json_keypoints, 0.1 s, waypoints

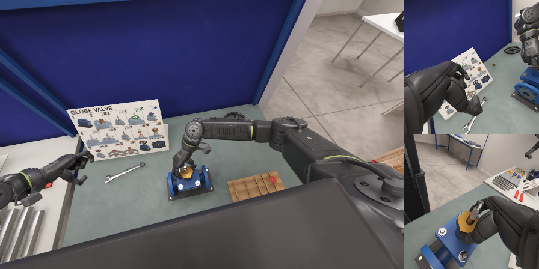R 323 6 186, -33 -11 -94, -30 95 -1, 48, tips 13 9 105, 20 69 106, 5 69 106, -8 33 56, -18 33 50. L 359 304 320, 0 -40 -92, -93 33 -14, 25, tips 13 -13 90, 13 -66 91, 6 -36 62, -8 -33 56, -18 -33 50. Base. Head -13 58. Camera 121 -12 797, 51 -12 -85, -23 -97 0
{"right": {"points": [362.8, 19.7, 298.9, 333.6, -26.2, 186.7, 313.1, 38.2, 186.1], "thumb": [12.8, 8.6, 104.6], "index": [20.4, 68.9, 105.7], "middle": [5.2, 68.8, 105.9], "ring": [-8.1, 33.5, 55.7], "little": [-18.2, 32.9, 49.9]}, "left": {"points": [359.8, 352.2, 430.2, 338.3, 311.9, 316.9, 380.7, 296.9, 323.3], "thumb": [13.3, -13.0, 90.1], "index": [13.2, -66.1, 91.1], "middle": [5.6, -36.1, 62.5], "ring": [-8.1, -33.4, 55.7], "little": [-17.5, -33.1, 49.8]}, "base": [0.0, 0.0, 0.000], "head": [-0.231, 1.014]}

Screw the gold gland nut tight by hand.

{"right": {"points": [365.0, 6.3, 299.6, 323.0, -19.5, 187.4, 323.5, 30.3, 186.8], "thumb": [13.8, 24.6, 102.7], "index": [19.8, 60.6, 104.7], "middle": [5.2, 61.0, 103.3], "ring": [-8.1, 33.5, 52.7], "little": [-17.2, 32.9, 48.9]}, "left": {"points": [360.3, 350.2, 431.0, 337.9, 311.3, 317.4, 380.3, 295.5, 323.7], "thumb": [13.2, -13.0, 90.0], "index": [12.8, -66.5, 91.5], "middle": [5.5, -36.2, 62.7], "ring": [-8.1, -33.5, 55.3], "little": [-18.1, -33.2, 49.2]}, "base": [0.0, -0.6, 0.000], "head": [-0.215, 1.012]}
